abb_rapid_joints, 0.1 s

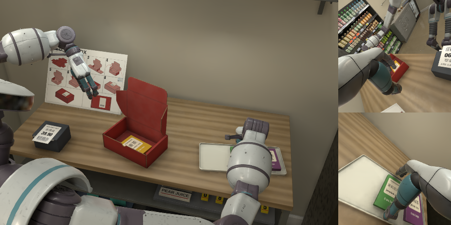R joints 76 48 -38 75 65 -62 -15, 887 -432 41, 5 -4 -100, 91 42 3, 119, tips 22 -19 149, 30 133 152, 6 136 151. L joints 120 53 -93 81 136 -82 -94, 744 259 206, 8 -18 -98, 44 89 -13, 60, tips 22 -18 153, 30 -98 155, 6 -98 155. Torso joints 442. Base. Camera -255 -677 1057, 72 38 -59, 48 -88 2
T_ROB_R: MoveAbsJ [76.4,48.0,-37.6,75.3,65.4,-62.4,-14.7], vmax, fine, tool0;
T_ROB_R: g_MoveTo 119.0;
T_ROB_R: Set_thumb [21.7,-19.1,148.9];
T_ROB_R: Set_index [29.5,132.8,152.3];
T_ROB_R: Set_middle [5.6,136.0,151.4];
T_ROB_L: MoveAbsJ [120.0,52.8,-92.6,81.0,136.5,-81.6,-93.8], vmax, fine, tool0;
T_ROB_L: g_MoveTo 60.1;
T_ROB_L: Set_thumb [21.6,-17.6,153.3];
T_ROB_L: Set_index [29.7,-98.3,154.7];
T_ROB_L: Set_middle [5.7,-98.0,154.5];
Set_torso [441.6];
Set_base [0.0,0.0,0.0];

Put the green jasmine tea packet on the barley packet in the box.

T_ROB_R: MoveAbsJ [75.4,47.7,-37.6,74.8,65.1,-61.3,-15.1], vmax, fine, tool0;
T_ROB_R: Set_thumb [21.7,-19.3,148.9];
T_ROB_R: Set_index [29.7,137.1,150.3];
T_ROB_R: Set_middle [5.7,136.6,151.7];
T_ROB_L: g_MoveTo 60.4;
T_ROB_L: Set_thumb [21.5,-17.1,153.5];
T_ROB_L: Set_index [29.7,-97.7,154.9];
T_ROB_L: Set_middle [5.7,-98.2,154.6];
Set_base [0.1,0.0,0.0];
